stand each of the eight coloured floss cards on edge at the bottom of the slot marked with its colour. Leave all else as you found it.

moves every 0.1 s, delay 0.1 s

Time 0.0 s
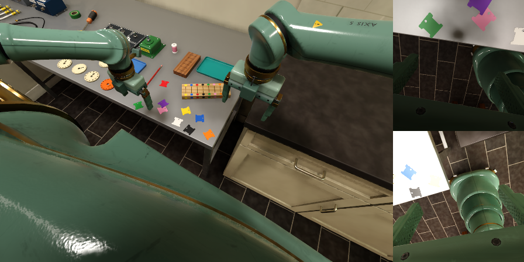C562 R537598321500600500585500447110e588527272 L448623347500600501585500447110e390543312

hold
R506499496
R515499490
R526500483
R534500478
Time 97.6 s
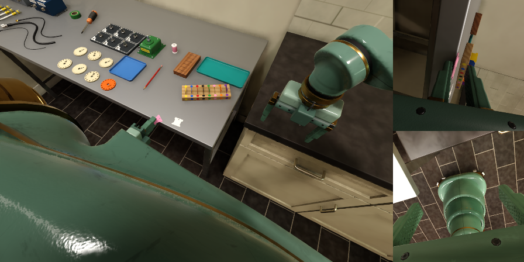C562 R562599305500600500585500447110e611524255 L459648343546517587508401515019e408594243

hold
L501498500500500501500
L505488502499501505500
L512478506498503511500
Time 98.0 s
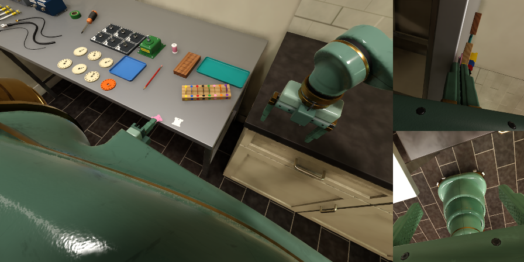C562 R562599305500600500585500447110e611524255 L459647343546518587510402515000e408594243

L524475513496506519500
L535476519495507525500
L541478523495507527500e529522514
L544480524495508528500e533526528
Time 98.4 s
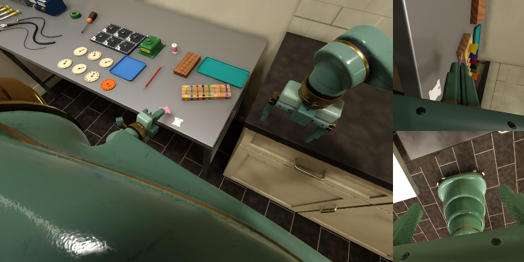C562 R562598305500600500585499447110e611524255 L468639348546533583534408518000e413596241

L545482525494508528500e538527540
L547484524494508528500e545526548
L547485525494508529500e552521555
L547487525494507529500e559514556
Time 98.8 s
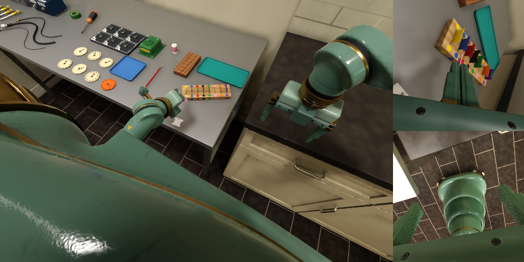C562 R562599305501600500585499447110e611524255 L490630360534558574572433518000e429607256

L547489526494507529500
L546493526494508528500
L544498525495508528500
L541503524495507527500
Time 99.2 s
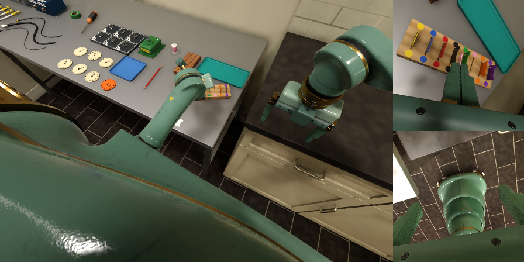C562 R562599305500600500585499447110e611524255 L509627371515574566594469514000e454610279

L533509520496506523500
L523514515497505517500
L512516509498503509500
L504514504499501503500
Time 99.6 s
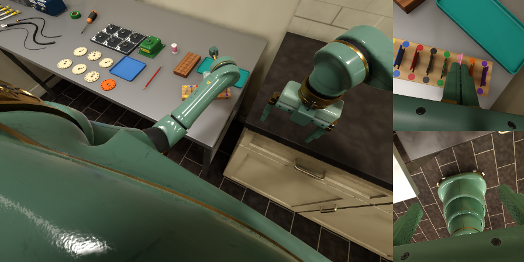C562 R562599305500600500585500447110e611524255 L521631379496579561600500507000e472603294

L500509501
L499503500
hold
hold
hold
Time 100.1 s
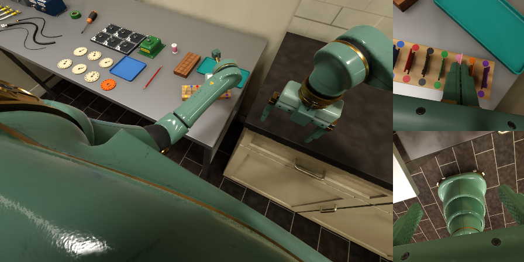C562 R562599305500600500585500447110e611524255 L522634380495579561600501507000e474602296

hold
L500502499
L500505499e495501502
L500506499500501499500
L500505499
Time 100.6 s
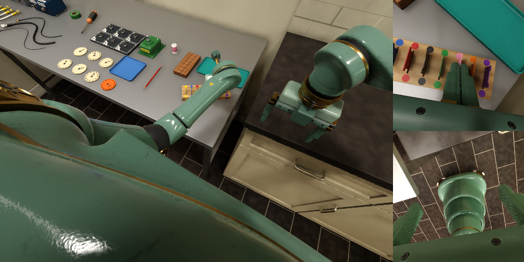C562 R562599305500600500585500447110e611524255 L522636380495579561600501507000e473602296

L500505499
L500506499
L500505498
L500503496
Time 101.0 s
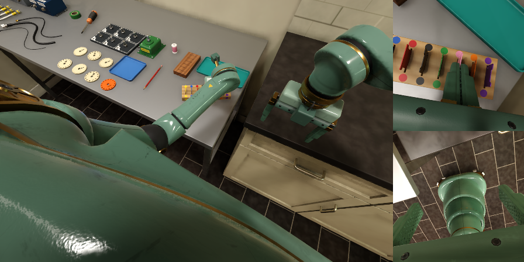C562 R562599305500600500585500447110e611524255 L522638379497579561600500506000e472602297

L500501495
L500501496496501500500
L500502500492501499500
L500503502492500499500
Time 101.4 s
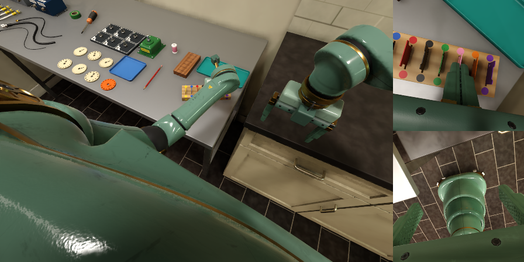C562 R562599305500600500585500447110e611524255 L522639378497581558600500505000e472603296

L500505502495500500500
L500505501497500500500
L499505500498500500500
L500505501498500500500
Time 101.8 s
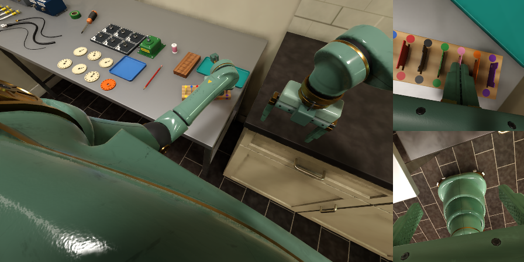C562 R562599305500600500585500447110e611524255 L522641379498585552600500505000e474601298

L500504501
hold
hold
L500500500500500500500
hold
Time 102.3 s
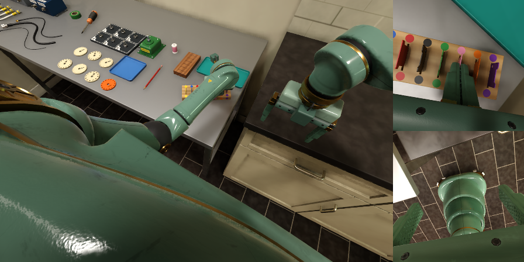C561 R562599305500600500585500447110e611524255 L522641379497585552600500505000e474601299

hold
hold
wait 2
L500501500500500500513
hold
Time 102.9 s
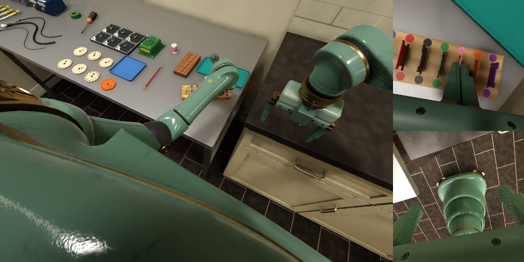C562 R562598305500600500585500447110e611524255 L522641379497585552600500505000e474601298

hold
L499499499
L499494499
L498484498
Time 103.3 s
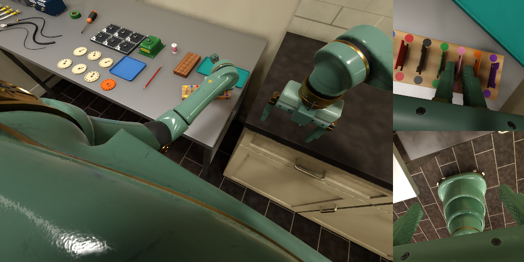C562 R562599305500600500585500447110e611524255 L522642379497585552600500505013e474601298

L497473494500500500540
L492465488500500500540
L487463481500500500540
L483464475500500500518
